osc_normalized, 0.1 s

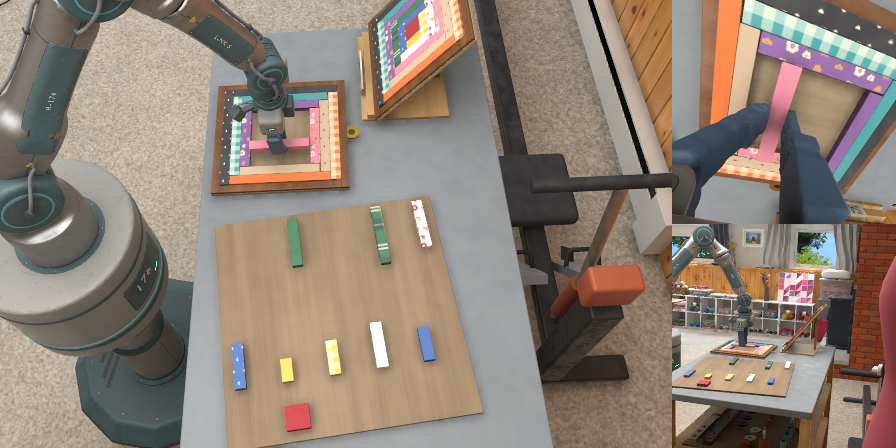R 383 330 49, -1 6 -100, -21 97 6, 19. Base. Camera 693 -458 1163, -12 47 -88, 98 18 -4

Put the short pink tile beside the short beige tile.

[-0.003, -0.021, -0.026, -0.023, 0.039, -0.002, 0.69, 0.000, 0.000, 0.000]
